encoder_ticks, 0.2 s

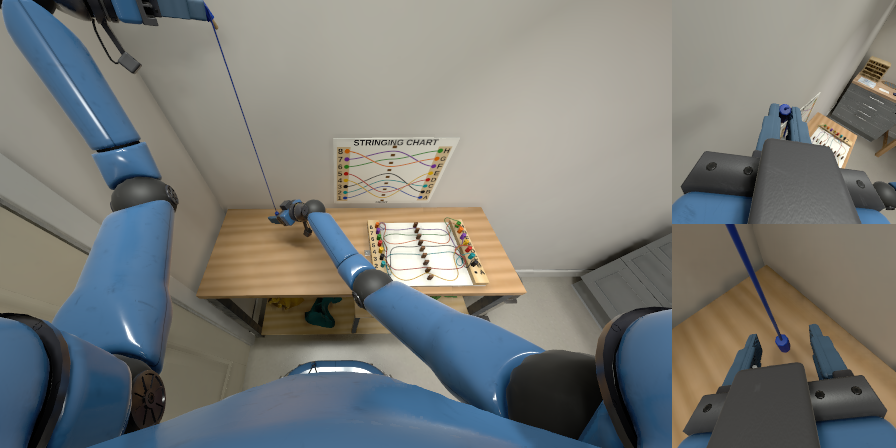R joints -30 38 52 34 -44 -43, 674 222 919, 43 70 -57, 85 -53 0, 62. L joints 25 74 84 76 -97 -22, 675 254 1508, 57 -80 -20, -81 -58 0, 14. Torso joints 679. Base. Camera 105 0 1597, 60 -1 -80, -1 -100 0
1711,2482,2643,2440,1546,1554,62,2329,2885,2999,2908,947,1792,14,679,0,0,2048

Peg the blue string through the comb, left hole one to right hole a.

1710,2488,2633,2440,1551,1553,62,2329,2885,3000,2908,947,1793,0,679,0,0,2048
